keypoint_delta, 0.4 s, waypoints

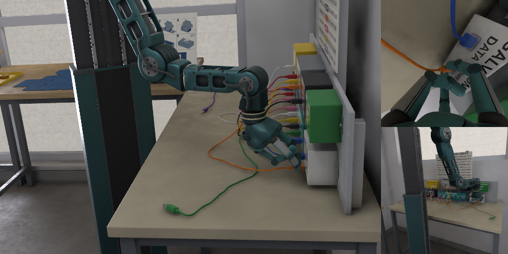R 222 515 1118, 64 75 -18, 73 -66 -17, 21, tips 0 30 105, 11 6 149, -13 7 149. Base. Camera 554, -2 33 94, 100 7 0

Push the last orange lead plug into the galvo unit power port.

R516500496513488497491507502t500500501i483491489m518490489 B500500500
